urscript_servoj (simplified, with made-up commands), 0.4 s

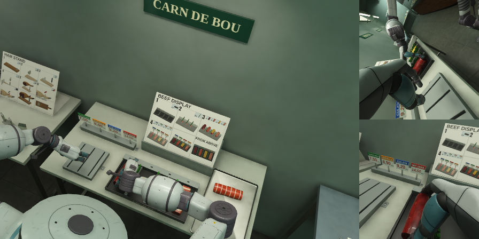R joints 86 17 -98 107 23 -68 109, 606 231 60, 3 37 -93, 100 5 5, 119, tips 21 -17 149, 30 133 150, 6 132 154. L joints 16 99 -26 114 137 -30 -111, 546 461 144, 50 2 -87, -5 100 0, 23, tips 21 -36 153, 30 -79 154, 6 -79 155. Torso joints 523. Base. Camera -109 -258 1492, 63 20 -75, 41 -90 11
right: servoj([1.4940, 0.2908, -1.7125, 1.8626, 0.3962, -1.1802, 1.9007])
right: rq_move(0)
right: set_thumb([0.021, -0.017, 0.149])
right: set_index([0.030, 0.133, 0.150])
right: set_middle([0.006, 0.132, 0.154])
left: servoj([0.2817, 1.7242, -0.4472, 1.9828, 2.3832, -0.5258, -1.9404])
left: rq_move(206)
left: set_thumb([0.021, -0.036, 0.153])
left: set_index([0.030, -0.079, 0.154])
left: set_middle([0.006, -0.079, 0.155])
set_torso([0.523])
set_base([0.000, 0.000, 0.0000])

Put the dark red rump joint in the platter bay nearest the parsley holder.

right: servoj([1.4854, 0.2891, -1.7139, 1.8551, 0.3871, -1.1749, 1.9004])
right: rq_move(10)
right: set_thumb([0.021, -0.011, 0.150])
right: set_index([0.030, 0.125, 0.153])
right: set_middle([0.006, 0.125, 0.155])
left: servoj([0.2801, 1.7225, -0.4449, 1.9813, 2.3812, -0.5275, -1.9389])
set_base([0.000, 0.000, 0.0002])
